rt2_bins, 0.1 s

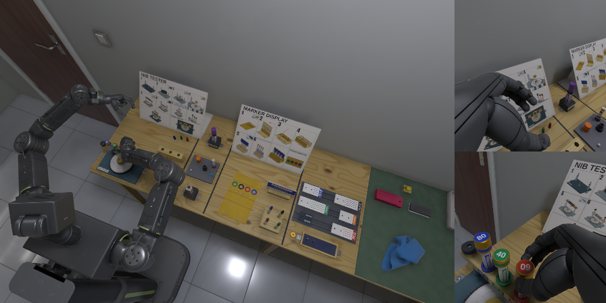R 501 210 175, -15 53 -83, 96 27 0, 19, tips 13 23 104, 20 55 105, 5 54 105, -8 34 50, -18 33 46. L 611 156 380, -17 -62 -76, -97 26 0, 41, tips 13 -13 105, 20 -66 106, 5 -66 105, -9 -34 55, -18 -32 50. Base. Camera 113 -520 1382, 41 16 -90, 35 -94 0

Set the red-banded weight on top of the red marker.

0 128 127 128 128 128 128 240 128 128 128 128 128 128 128 128 128 128 128 128 128 129 127 128 128 128 128 128 128 126 128 128 128 128 128 128 128 128 128 128 128 128 128 128 128 128 128 128
